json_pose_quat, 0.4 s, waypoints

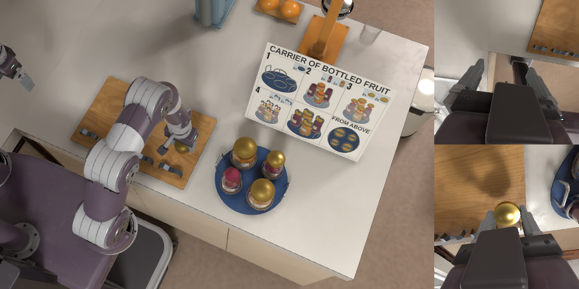R 419 -195 982, 0 1 -100, -1 -100 -1, 56. L 333 305 1183, 0 0 -100, 0 -100 0, 94. Base. Camera -11 -515 2330, 33 15 -93, 41 -91 0
{"right": {"position": [0.419, -0.195, 0.982], "rotation": [0.003, -1.000, 0.004, 0.001], "gripper": 0.056}, "left": {"position": [0.333, 0.305, 1.183], "rotation": [0.001, 1.000, 0.000, -0.001], "gripper": 0.094}, "base": [0.000, 0.000, 0.000]}

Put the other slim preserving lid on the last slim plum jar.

{"right": {"position": [0.393, -0.308, 1.071], "rotation": [0.002, -1.000, 0.004, 0.004], "gripper": 0.047}, "left": {"position": [0.333, 0.304, 1.183], "rotation": [0.000, 1.000, 0.000, -0.001]}}
